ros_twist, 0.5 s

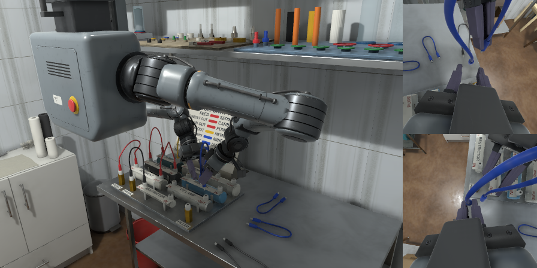R 275 -169 1073, -15 55 -82, 96 27 0, 12. L 320 -107 1051, -31 -68 -66, -91 41 1, 36. Base. Camera -455 -840 1615, 69 64 -35, 67 -74 -3

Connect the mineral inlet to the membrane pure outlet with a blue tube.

right_twist: {linear: {x: 0.000, y: 0.000, z: 0.000}, angular: {x: 0.00, y: 0.00, z: 0.00}}
right_gripper: {position: 0.000}
left_twist: {linear: {x: -0.020, y: -0.041, z: -0.030}, angular: {x: -0.01, y: 0.01, z: 0.00}}
left_gripper: {position: 0.000}
cmd_vel: {linear: {x: 0.000, y: 0.000}, angular: {z: 0.000}}
